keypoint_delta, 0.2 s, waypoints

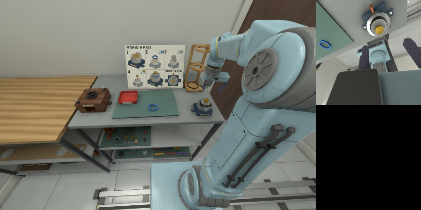R 246 339 441, -1 100 0, 97 1 -23, 72. Base. Camera 516, 0 73 68, 100 0 0

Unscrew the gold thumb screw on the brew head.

R516521508504500509499499492 B500500500
